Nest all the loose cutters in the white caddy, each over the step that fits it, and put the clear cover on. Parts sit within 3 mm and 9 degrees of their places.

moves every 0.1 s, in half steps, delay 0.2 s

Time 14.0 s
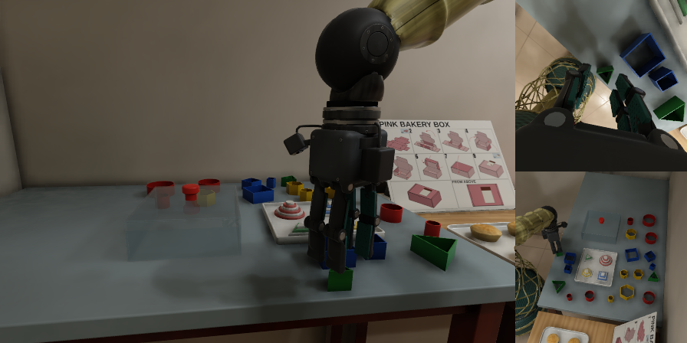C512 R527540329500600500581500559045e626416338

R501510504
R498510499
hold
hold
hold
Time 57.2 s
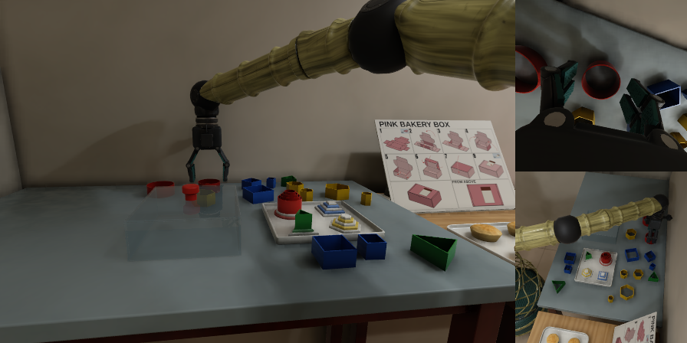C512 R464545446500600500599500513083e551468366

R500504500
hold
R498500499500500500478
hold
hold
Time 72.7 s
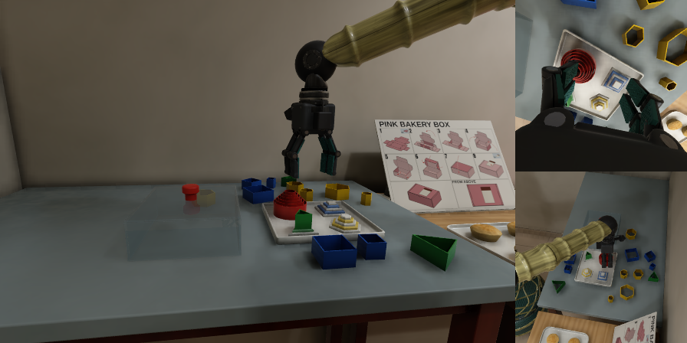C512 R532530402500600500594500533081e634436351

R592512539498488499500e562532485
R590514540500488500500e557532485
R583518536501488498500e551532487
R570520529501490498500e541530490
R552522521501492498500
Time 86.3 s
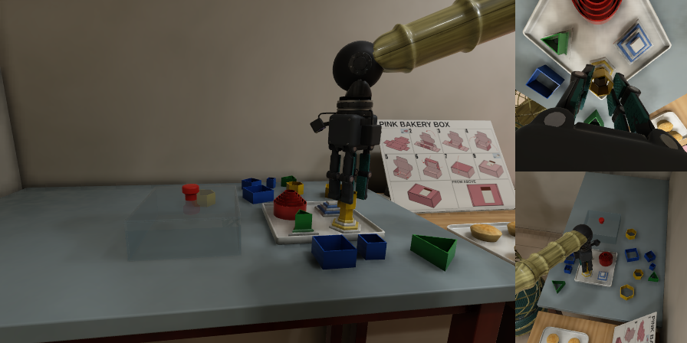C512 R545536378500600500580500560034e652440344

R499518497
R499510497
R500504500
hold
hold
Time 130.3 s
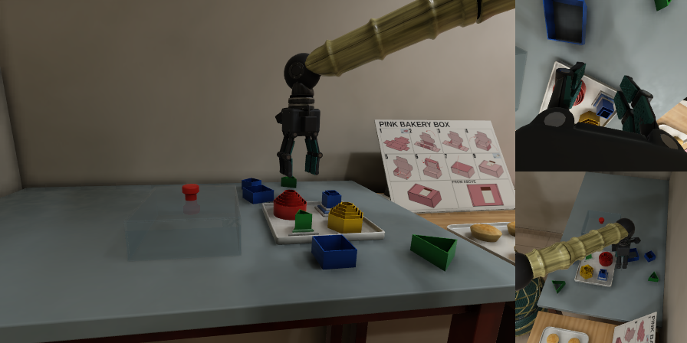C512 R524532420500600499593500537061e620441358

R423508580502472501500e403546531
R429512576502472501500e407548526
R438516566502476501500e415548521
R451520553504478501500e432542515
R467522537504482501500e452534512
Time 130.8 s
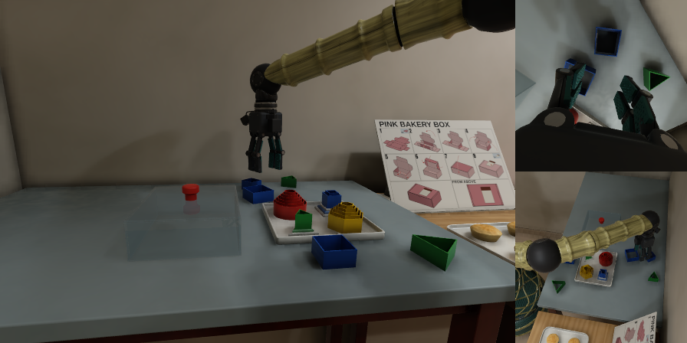C512 R504535442500600499579500561061e593453367

R480522523502486501500e470526507
R491518510502492501500e488516504
R497510503
hold
R500500500
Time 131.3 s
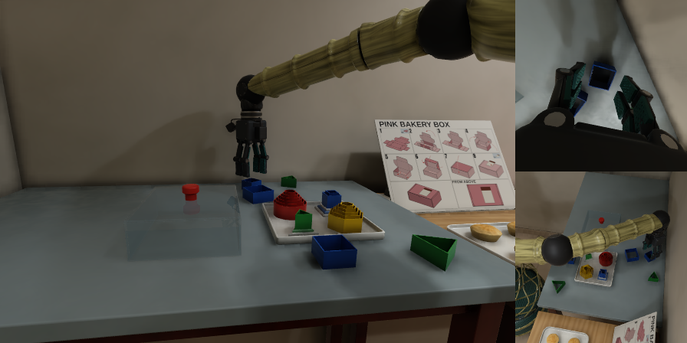C512 R495540451500600499569500572061e581462370

hold
hold
R500508500
R500518500
R501526498
R501526498
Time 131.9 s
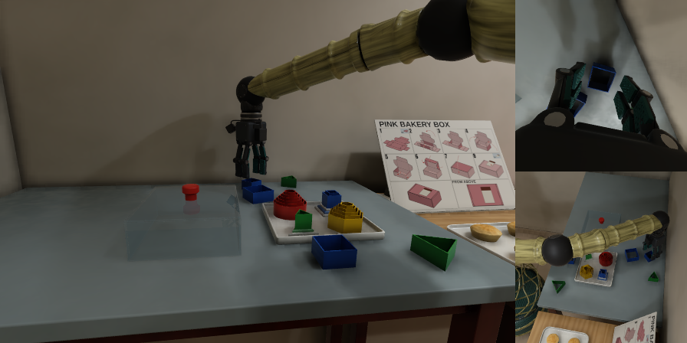C512 R495541451500600500569500572061e581462371

R500518500
R500510500
R500506500
hold
hold
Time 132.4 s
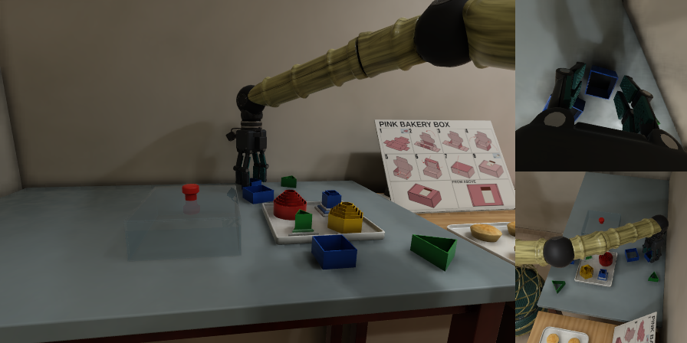C512 R495547451500600500569500572061e581464371

R499498497500498500479
hold
hold
hold
hold
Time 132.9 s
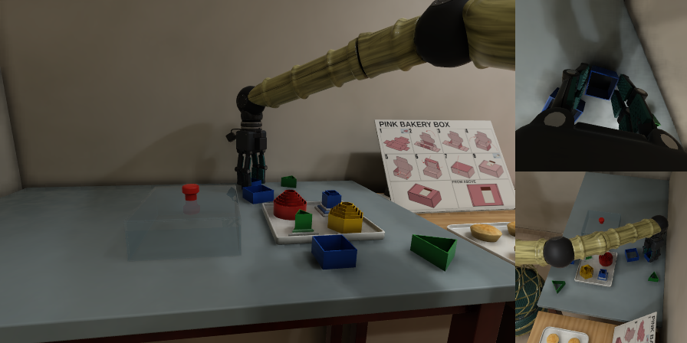C512 R495547451500600500569500573043e581465371

hold
R500486500500504500500
R503474497500506500500
R510460489500510500500
R518452477500514500500e533466490
R534450461500516500500e557456487
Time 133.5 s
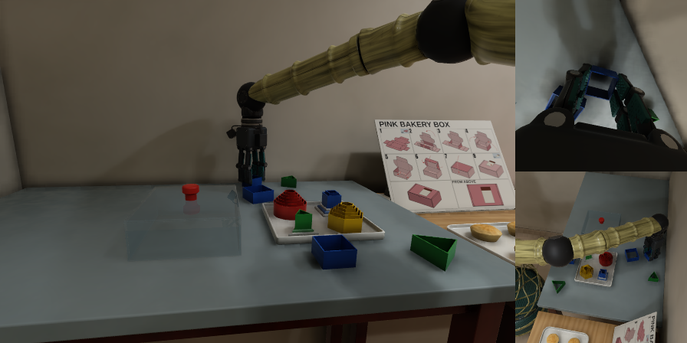C512 R496544451500600500571500571043e581463371

R550458445500518500500e576448481
R562468434500522500500e588446476
R569476426500524500500e593450472
R572480423498526499500e595454468
R570484422498528499500e589460466
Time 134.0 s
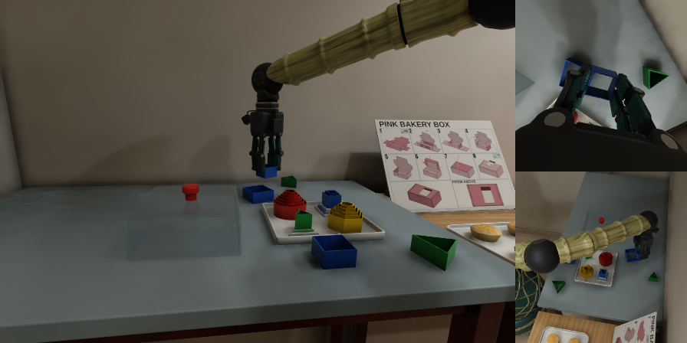C512 R508533437500600501582500557043e598450366

R570486422498528499500e588464464
R570488422498528499500e587468461
R572488423498526499500e583474460
R569488426498524499500e579478459
R559492435498522499500e567484463
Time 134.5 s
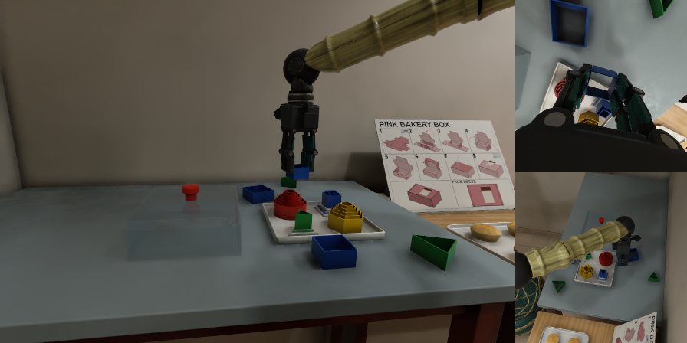C512 R527530417500600501594500534043e623439357

R550498445498520499500e556490470
R537502457496518499500e541494478
R527506469498516499500e528498484
R516508482499510497500
R508508490
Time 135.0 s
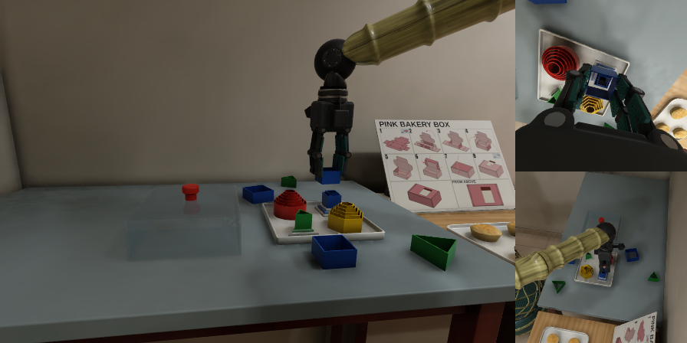C512 R541529402500600500599500516043e641435347

R502506494
R501502498
hold
hold
R498510499
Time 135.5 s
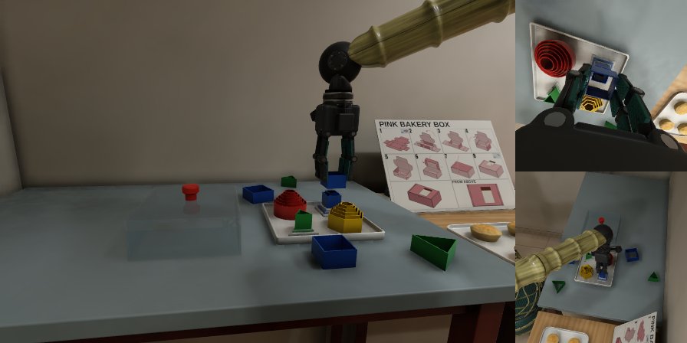C512 R543530400501600500599499513043e643435346

R498520499
R500532500
R500538500
R500538500e498516512
R498532499e501516511
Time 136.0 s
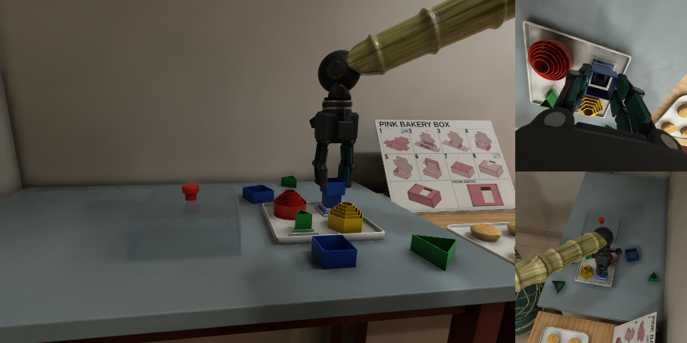C512 R543536400501600500599499513043e642436347

R499526497
R501520498
R500512500
R498506499
hold
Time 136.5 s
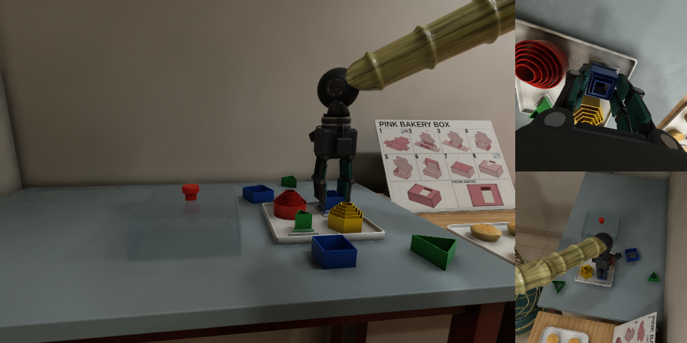C512 R543543400501600500599499513043e641439350

hold
R501500498500500500510
R501500498500500500507
hold
R498498499
R498496499
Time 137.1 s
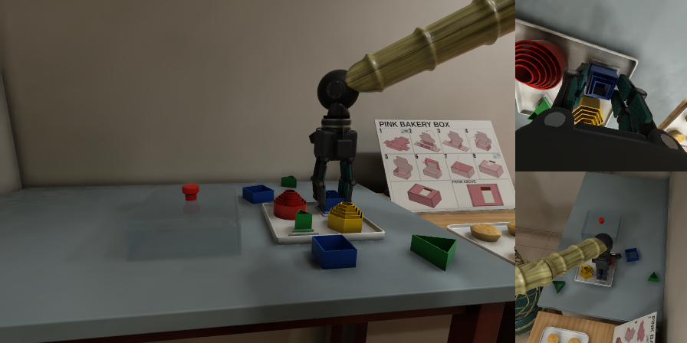C512 R543544400501600500599499513050e641439350

R498486499
R498474499
R499460496
R497452489e511488487
R492460472
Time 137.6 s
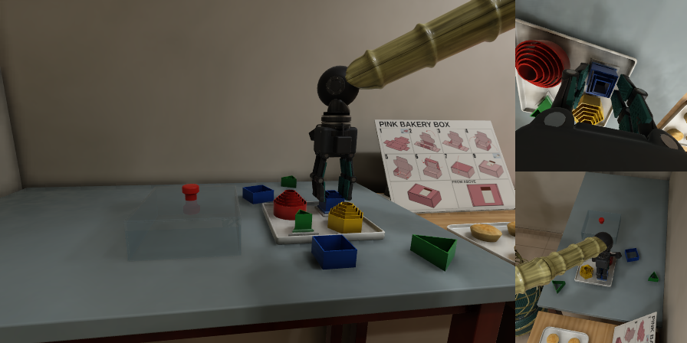C512 R543541400500600500599500513050e641438349

R487472451500500500521
R479484428
R475494410e503478484
R474502399e500482487
R474508399e494480487
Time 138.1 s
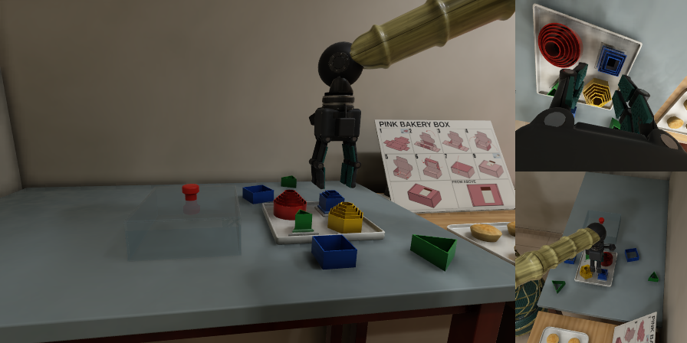C512 R540532390500600500599500513064e643433344

R474512399e487478489
R476514401e481478494
R476518412e477482499
R479522428
R487526449
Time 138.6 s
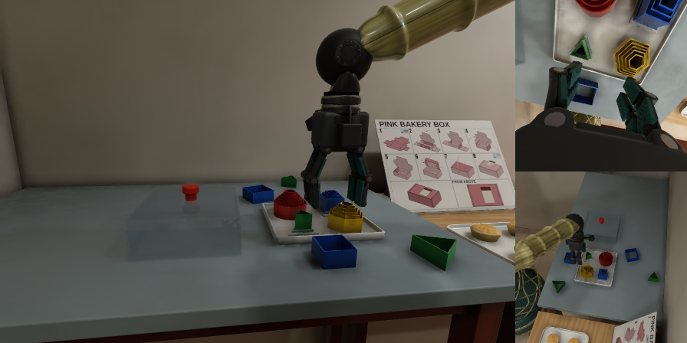C512 R534535363501600501599499513071e640427341

R492524466
R496520482
R496514492
R499508497
hold
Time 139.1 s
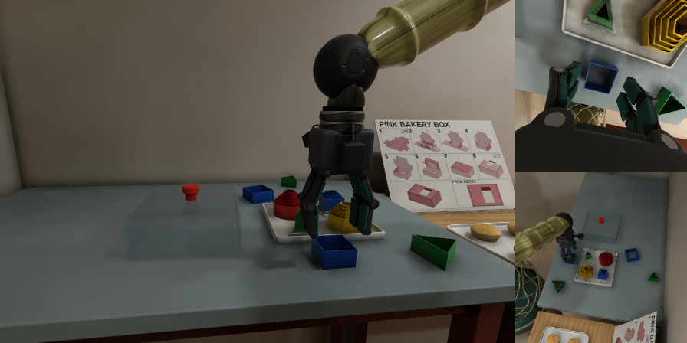C512 R530541350501600500599499513071e634424342

hold
hold
R500508500
R500518500e497512509
R500524500e496514513
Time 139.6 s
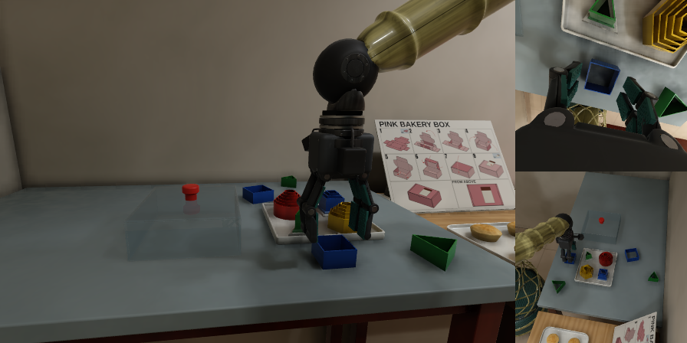C512 R530542349501600500599499513071e634424342

R500524500
R500518500
R498512499
R498506499
hold
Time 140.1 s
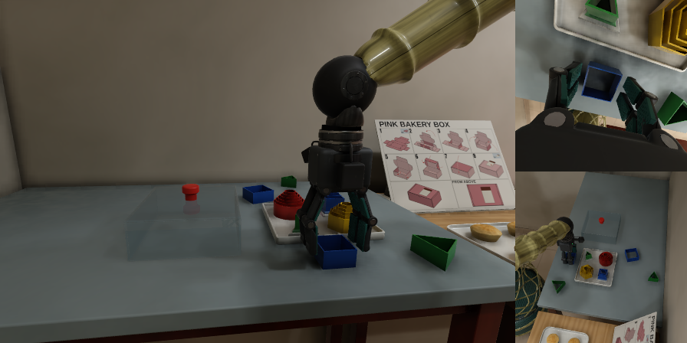C512 R531547350501600500599499513071e632427345

hold
R501498498500500500479
R500500500
hold
hold
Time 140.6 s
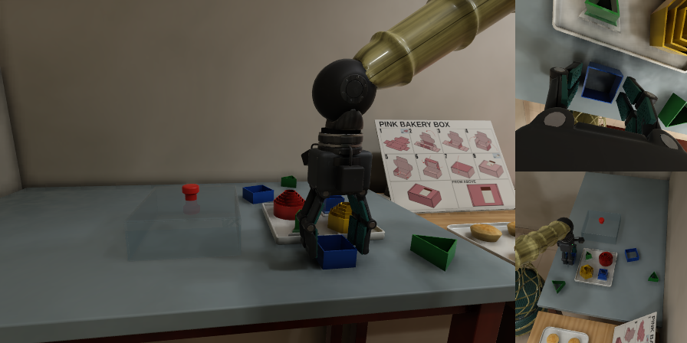C512 R530548350501600500599499513063e631427345

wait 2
R500486500
R501470504
R503454516e526496485
R508446534
R514448559
